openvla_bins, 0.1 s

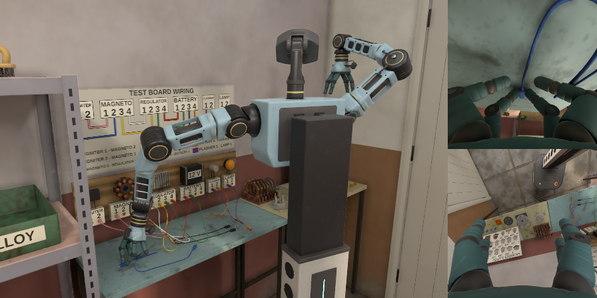R 541 -272 1507, 1 98 22, -93 9 -37, 112, tips 19 -66 131, 19 66 131, -19 66 131, -19 -66 131. L -361 426 1232, -21 98 -7, 79 13 -60, 29, tips 19 23 109, 19 -23 109, -19 -11 133, -19 11 133. Base. Camera 692, -1 -98 -22

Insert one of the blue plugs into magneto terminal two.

127 128 128 128 128 128 255 128 128 128 128 128 128 128 128 128 128 128 128 128 120 128 128 136 130 68 128 128 128 128 128 128 128 128 128 128 128 128 128 128 128
